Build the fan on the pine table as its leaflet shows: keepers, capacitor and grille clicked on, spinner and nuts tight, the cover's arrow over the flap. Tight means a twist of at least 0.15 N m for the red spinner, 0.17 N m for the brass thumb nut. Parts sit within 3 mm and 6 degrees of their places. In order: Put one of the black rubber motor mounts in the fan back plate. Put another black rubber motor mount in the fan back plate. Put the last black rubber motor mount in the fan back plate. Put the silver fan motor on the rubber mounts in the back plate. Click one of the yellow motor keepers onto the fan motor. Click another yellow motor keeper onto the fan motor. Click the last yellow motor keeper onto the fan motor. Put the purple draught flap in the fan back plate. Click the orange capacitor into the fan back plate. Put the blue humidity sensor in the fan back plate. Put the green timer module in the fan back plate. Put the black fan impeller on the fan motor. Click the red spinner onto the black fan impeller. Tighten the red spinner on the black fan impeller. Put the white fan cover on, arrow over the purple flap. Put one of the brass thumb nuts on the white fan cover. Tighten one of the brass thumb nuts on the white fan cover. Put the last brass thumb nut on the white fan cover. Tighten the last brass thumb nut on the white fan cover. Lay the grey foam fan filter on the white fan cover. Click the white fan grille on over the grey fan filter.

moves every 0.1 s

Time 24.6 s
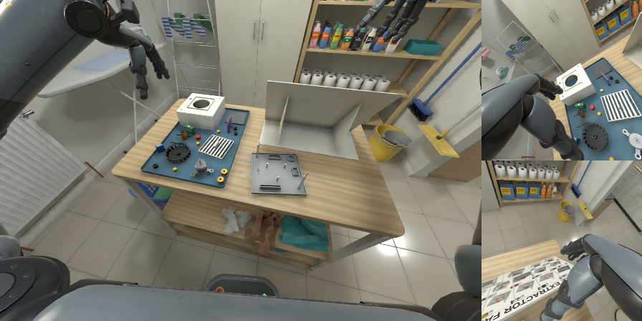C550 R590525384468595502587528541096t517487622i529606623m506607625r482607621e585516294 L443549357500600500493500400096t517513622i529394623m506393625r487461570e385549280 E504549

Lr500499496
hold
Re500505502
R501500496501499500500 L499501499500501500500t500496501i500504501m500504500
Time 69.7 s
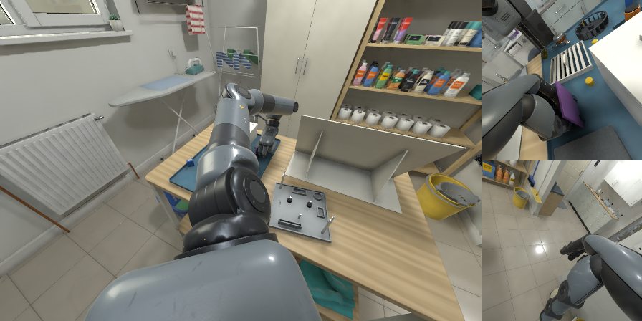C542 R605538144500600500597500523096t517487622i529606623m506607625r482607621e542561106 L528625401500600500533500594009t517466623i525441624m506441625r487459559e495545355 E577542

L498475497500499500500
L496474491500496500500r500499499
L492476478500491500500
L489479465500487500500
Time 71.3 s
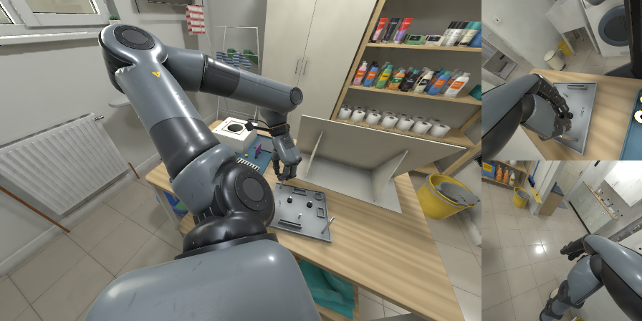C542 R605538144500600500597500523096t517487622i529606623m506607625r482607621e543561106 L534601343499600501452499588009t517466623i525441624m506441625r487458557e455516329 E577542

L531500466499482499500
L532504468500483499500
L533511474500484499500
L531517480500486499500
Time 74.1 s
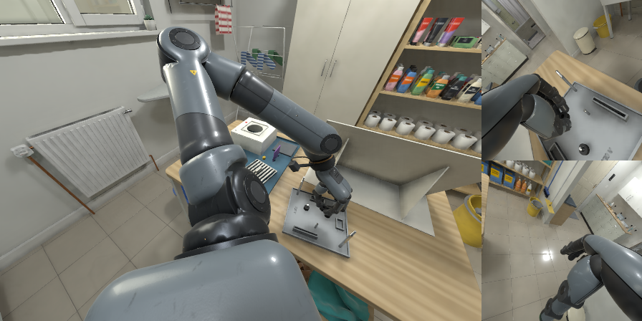C542 R608538147500600500597500525096t517487622i529606623m506607625r482607621e542559106 L565610317500600500429500571009t517466623i525441624m506441625r487458557e473518341 E577542

R501500502500499500500 L511500490500504500500 B500500520
R501500502 L511500490500504500500 B500500521
L512500490500504500500 B500500522
R501500501 L513499489500504500500 B500500522
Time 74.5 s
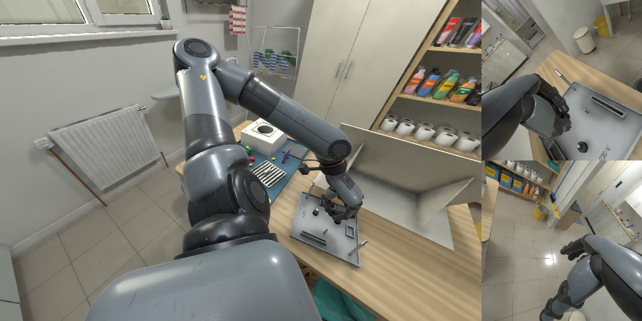C542 R608538148500600500597500526096t517487622i529606623m506607625r482607621e542559106 L570610312500600500434499575009t517466623i525441624m506441625r487458557e478522345 E577542

L513499488499504500500 B500500522
R500500501 L512500487499504499500 B500500523
R500500501 L512500487500504499500 B500500524
R500500501 L513500487500504500500 B500500524
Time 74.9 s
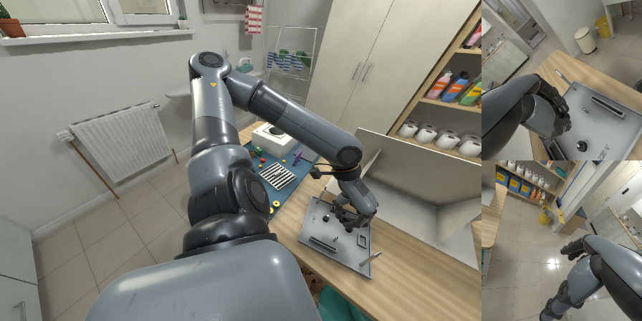C542 R608538148500600500597500526096t517487622i529606623m506607625r482607621e544558106 L575610307500600500438500579009t517466623i525441624m506441625r487458557e483528349 E577542

R500499501 L513500486500504500500 B500500524
R501500501500499500500 L513500485500505500500 B500500524
L513500485500505500500 B500500524
R500500500 L513500485500505499500 B500500524
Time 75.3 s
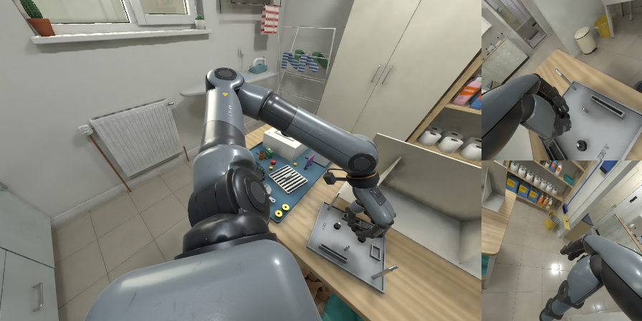C542 R608538149500600500596500527096t517487622i529606623m506607625r482607621e544558106 L581610301499600500444500583009t517466623i525441624m506441625r487458557e490536353 E577542

L512500484500505499500 B500500525
R500500501 L511499484500504500500 B500500525
L511500485500504500500 B500500525
L512500484500505500500 B500500524
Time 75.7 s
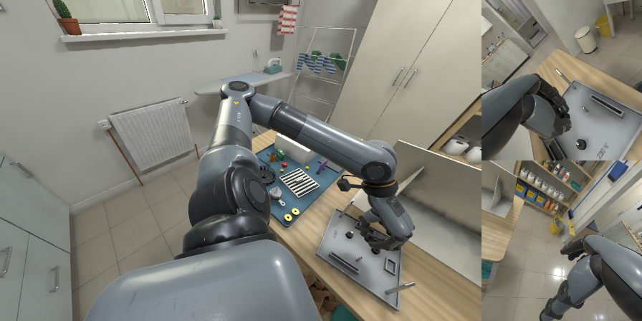C542 R609538149500600500596500527096t517487622i529606623m506607625r482607621e543558106 L587610293500600500451500587009t517466623i525441624m506441625r487458557e499544355 E577542

L512500483500505500500 B500500524
R499500499 L511500483500505500500 B500500524
L510500483500505499500 B500500524
L510500483499504499500 B500500523
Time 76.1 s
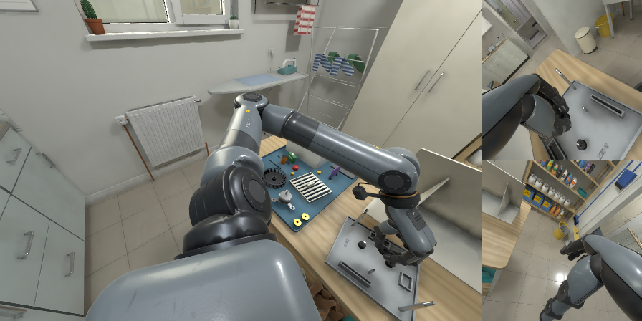C542 R608538149500600500596500527096t517487622i529606623m506607625r482607621e543558106 L592610286500600500458500591009t517466623i525441624m506441625r487458557e508551355 E577542

R499499499 L509499483499504500500 B500500522
L509499483500505500500 B500500522
R500500499500501500500 L509500484500505500500 B500500521
R500500499 L508500484500504500500 B500500521
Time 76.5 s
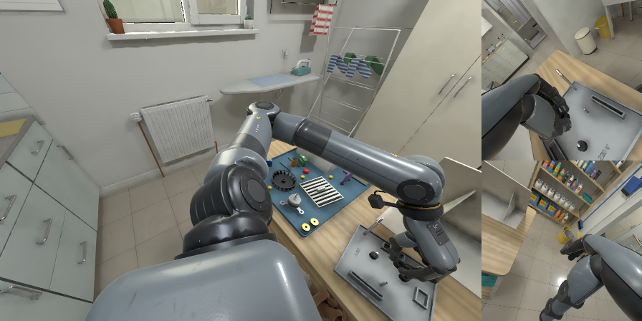C542 R608538148500600500596500526096t517487622i529606623m506607625r482607621e543558106 L596610278500600500464500593009t517466623i525441624m506441625r487458557e517556354 E577542

R499500499 L507500485500504500500 B500500520
R498500499 L507500485500504499500 B500500519
R498500498 L506500485500504499500 B500500518
R499500498 L506499485500504500500 B500500517
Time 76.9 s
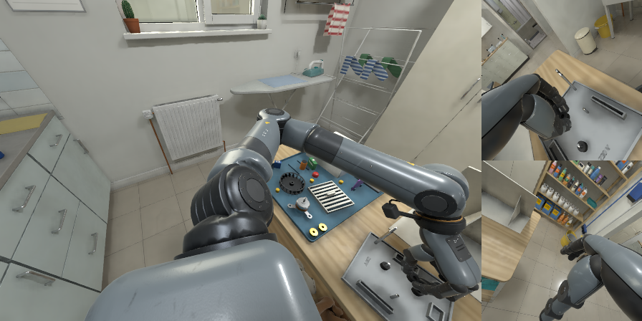C542 R608538148500600500597500526096t517487622i529606623m506607625r482607621e543559106 L598610272500600500469500595009t517466623i525441624m506441625r487458557e523560351 E577542

R499500498 L506499486500503500500 B500500516
R499500498500501500500 L505500487500503500500 B500500515
L504500487500503500500 B500500515
R499500499 L504500488500503500500 B500500514
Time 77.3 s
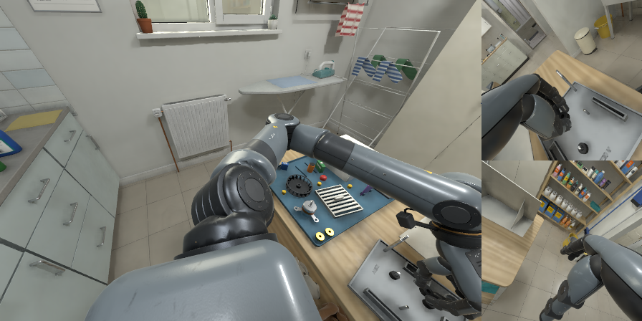C542 R607538147500600500597500525096t517487622i529606623m506607625r482607621e543559106 L601610266500600500474500597009t517466623i525441624m506441625r487458557e530562348 E577542

R499500498 L504500490500503500500 B500500512
R498500498 L504500490500503500500 B500500510
R498500497500501500500 L503500489500503500500 B500500510
R498500497 L503500491 B500500509
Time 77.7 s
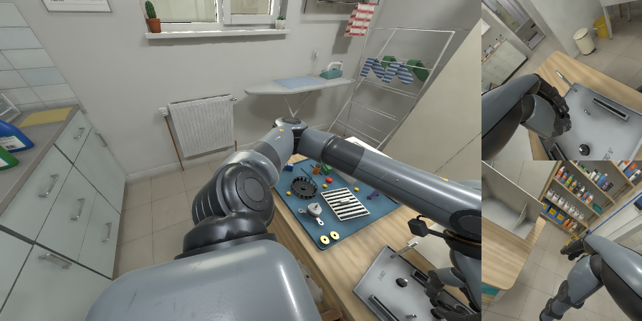C542 R607538146500600500597500524096t517487622i529606623m506607625r482607621e543560106 L602610261500600500479499598009t517466623i525441624m506441625r487458557e534564346 E577542

L502500493499502500500 B500500507
R498499498 L502499494 B500500506
R498499497500501500500 L502499494500501499500 B500500505
R498500498 L501500495 B500500504
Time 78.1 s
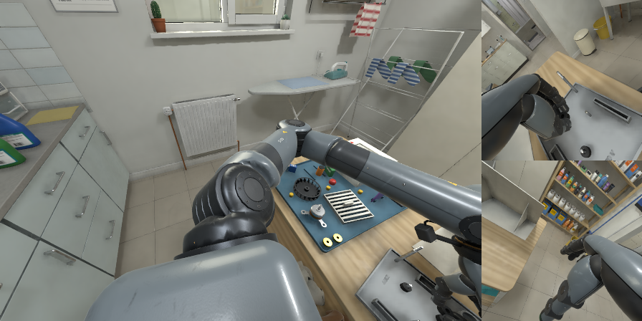C542 R606538145500600500597500524096t517487622i529606623m506607625r482607621e543560106 L603610259500600500481500598009t517466623i525441624m506441625r487458557e536565344 E577542

R498500498 L501500496500501500500
R498500497 L501500496
R498500497500501500500 L501500497500501500500t500490497m500507497r500499499
L500500498
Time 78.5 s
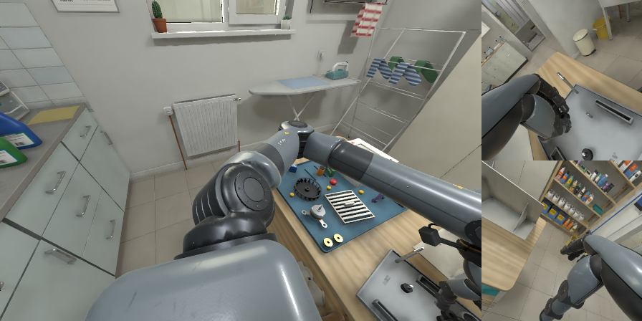C542 R605538144500600500597500523096t517487622i529606623m506607625r482607621e542561106 L604610257500600500482500598009t517467623i525441624m506442625r486457557e537565343 E577542

hold
hold
hold
E493501
E472502
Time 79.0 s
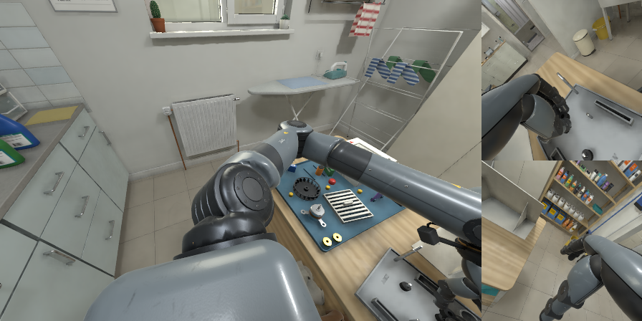C542 R606538145500600500597500523096t517487622i529606623m506607625r482607621e543561106 L604610258500600500482500598009t517467623i525441624m506442624r486457556e537565343 E577542

E441503
E408505
E380507
E362508
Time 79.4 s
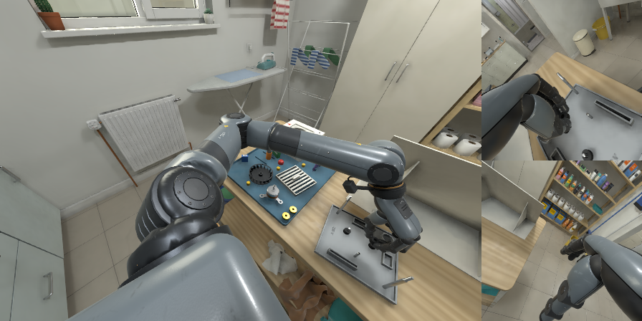C544 R630538194500600500580500560096t517487622i529606623m506607625r482607621e588561134 L583609296500600500444500583009t517467623i525441624m506442624r486457556e488565348 E553543

E357508
E366508
E387507
E418505
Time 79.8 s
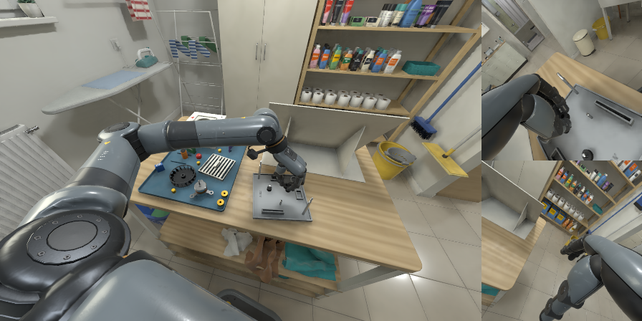C546 R628537268500600500535500594096t517487622i529606623m506607625r482607621e625560195 L534609330500600500408500540009t517467623i525441624m506442624r486457556e425564323 E521545

hold
hold
hold
hold
hold
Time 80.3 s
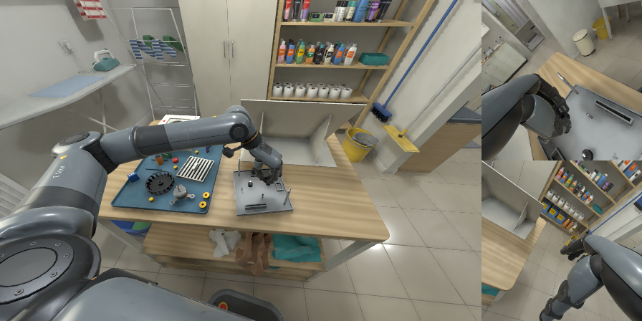C546 R623537282500600500525500597096t517487622i529606623m506607625r482607621e628560209 L522608333500600500404500529009t517467623i525441624m506442624r486457556e415564314 E515545

hold
hold
L499498498500497500500
L499496496500493500500
L498499494500490500500
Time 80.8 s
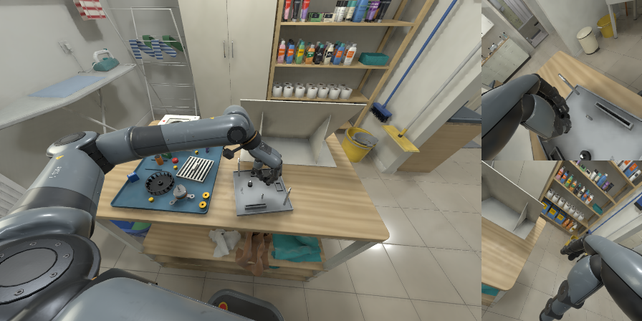C546 R623537282500600500525500597096t517487622i529606623m506607625r482607621e628560209 L522608332500600500403500524009t517467623i525441624m506442624r486457556e414563313 E515545

L498503491500487500500
L498506490500485500500
L498508490500485500500
L498509491500486500500
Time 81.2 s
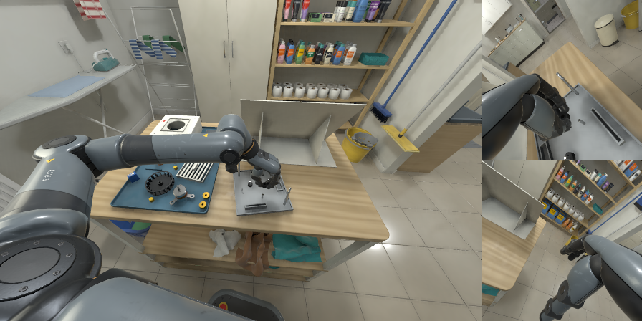C546 R623537282500600500525500597096t517487622i529606623m506607625r482607621e628560209 L521610328500600500400500501009t517467623i525441624m506442624r486457556e410563310 E515545

L498509492500488500500
L498509494500491500500
L499508496500494500500
L500506498500497500500
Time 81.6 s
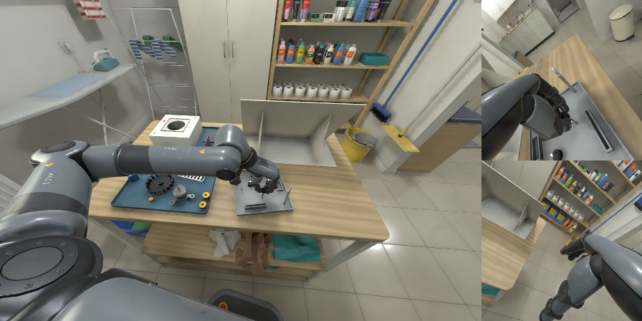C546 R623537282500600500525500597096t517487622i529606623m506607625r482607621e628560209 L520614325500600500401500488009t517467623i525441624m506442624r486457556e407566308 E515545

hold
hold
hold
L499502499502500498500
L498506499503500497500
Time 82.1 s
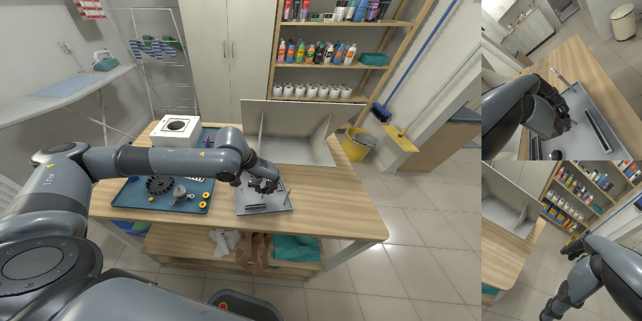C546 R623537282500600500525500597096t517487622i529606623m506607625r482607621e628560209 L520614325500600500401500488009t517467623i525441624m506442624r486457556e407566308 E515545

L498507499503500497500
L499506499
L499507499
L500506500
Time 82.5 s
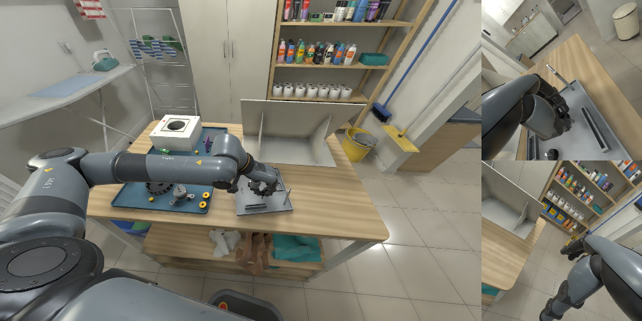C546 R623537282500600500525500597096t517487622i529606623m506607625r482607621e628560209 L520617325504600504401504488009t517467623i525441624m506442624r486457556e405568306 E515545

L500504500
hold
hold
hold
